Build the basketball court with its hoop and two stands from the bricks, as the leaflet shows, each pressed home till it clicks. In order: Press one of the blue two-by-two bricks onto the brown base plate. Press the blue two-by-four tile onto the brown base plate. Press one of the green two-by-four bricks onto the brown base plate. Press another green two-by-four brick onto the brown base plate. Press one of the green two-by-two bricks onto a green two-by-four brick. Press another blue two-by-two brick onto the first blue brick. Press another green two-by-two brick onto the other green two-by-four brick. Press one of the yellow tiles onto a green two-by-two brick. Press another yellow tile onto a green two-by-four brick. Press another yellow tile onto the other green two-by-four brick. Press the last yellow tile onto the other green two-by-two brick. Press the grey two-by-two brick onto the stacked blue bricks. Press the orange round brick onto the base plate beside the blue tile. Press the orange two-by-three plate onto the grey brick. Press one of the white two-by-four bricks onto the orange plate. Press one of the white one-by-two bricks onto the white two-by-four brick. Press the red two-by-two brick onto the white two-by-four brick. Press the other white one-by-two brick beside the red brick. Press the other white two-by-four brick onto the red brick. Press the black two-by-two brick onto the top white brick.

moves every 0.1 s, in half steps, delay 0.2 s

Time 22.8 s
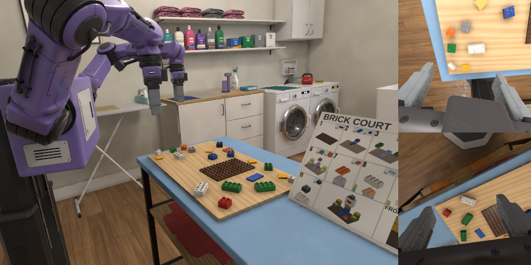C515 R463533443500600500477500597094e448476360 L473540547500600500523500403094e392482570

hold
R500496500 L500494500
R500484500e500484500 L500482500e500484500
R500466500e500466500 L500466500e500466500
R500448500e500450500 L500448500e500450500
R498434500e498444500 L500436498e500442498
R498436500e498444500 L500438500e500442498
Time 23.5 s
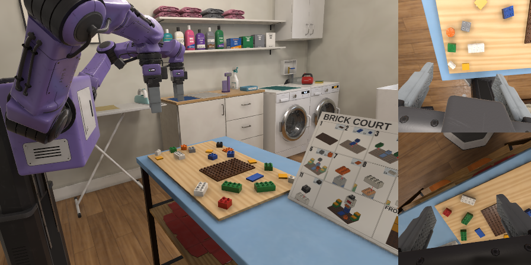C515 R463529443500600500477500597094e448471360 L473537548500600500523500403094e392477569

R500440500e498444500 L500440500e500444498
R500448500e500446500 L500446500e500446500
R500450500e500446500 L500448500e500446500
R500448500e500446500 L500448500e500446500
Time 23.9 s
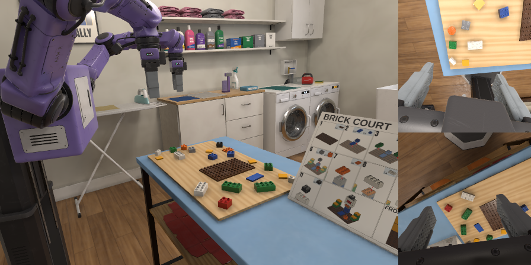C515 R463518443500600500477500597094e448461360 L473526547500600500523500403094e392468569

R500450498e500448500 L498452500e500448500
R500460500e504452500 L500460500e500452504
R500476500e504468500 L500476500
L500490500
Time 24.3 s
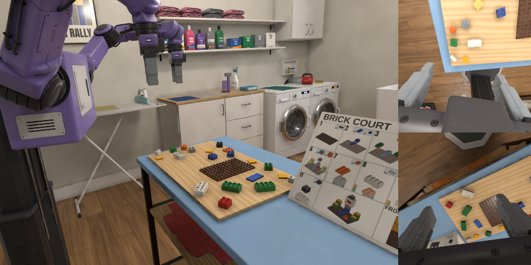C515 R463510443500600500477500597094e448453360 L473517547500600500523500403094e392459569

hold
hold
hold
hold
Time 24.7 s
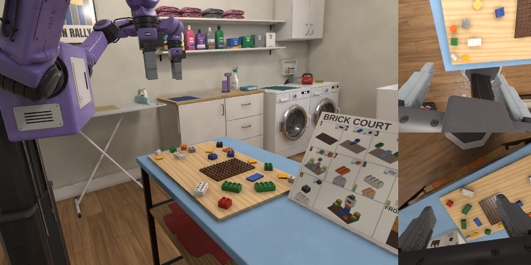C515 R463508443500600500477500597094e448451360 L473516548500600500523500403094e392457570

B500500502
B500500507
R500500500 B500500516
B500500527
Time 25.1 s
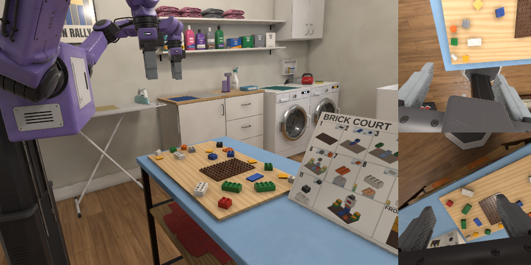C515 R463508443500600500476500597094e449451361 L472515548500600500524500403094e391457570

L498500502 B500500536
B500500544
L496500502 B500500552
B500500560
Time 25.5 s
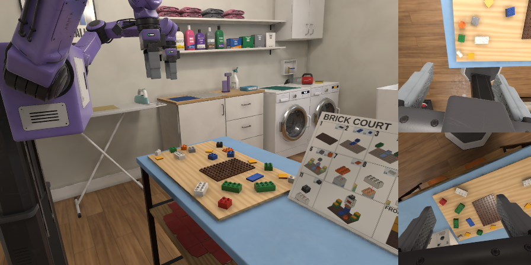C515 R463508452500600500467500594094e457451368 L462515557500600500533500406094e379457571

R498500502 B500500566
B500500571
B500500575
B500500579
